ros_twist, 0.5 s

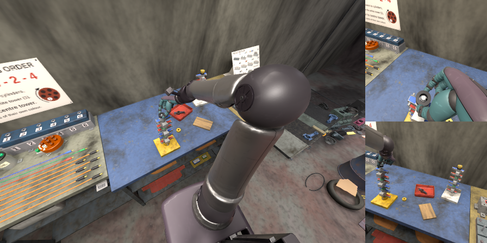R 506 69 1154, -13 49 -86, 97 25 0, 15, tips 15 26 124, 15 66 125, 7 45 63, -10 42 56, -22 42 51. Base. Head -19 48. Camera 16 127 1638, 63 -22 -75, -33 -94 0

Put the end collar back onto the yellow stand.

twist: {linear: {x: 0.000, y: 0.000, z: -0.023}, angular: {x: 0.00, y: -0.01, z: 0.00}}
gripper: {position: 0.014}
thumb: {thumb_x: -0.004, thumb_y: -0.040, thumb_z: 0.010}
index: {index_x: -0.007, index_y: 0.038, index_z: 0.010}
middle: {middle_x: 0.000, middle_y: 0.000, middle_z: 0.000}
ring: {ring_x: 0.000, ring_y: 0.000, ring_z: 0.000}
little: {little_x: 0.000, little_y: 0.000, little_z: 0.000}
cmd_vel: {linear: {x: 0.000, y: 0.000}, angular: {z: 0.000}}
head: {pan: 0.00, tilt: 0.00}
